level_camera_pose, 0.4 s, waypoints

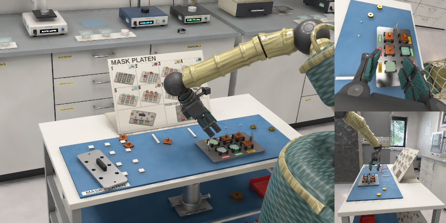R 215 866 1568, 63 77 10, 16 1 -99, 54. Camera 963, 3 46 89, 100 -6 0
R554717642563577510516501401054

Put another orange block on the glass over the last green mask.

R516724645563577493488500401054
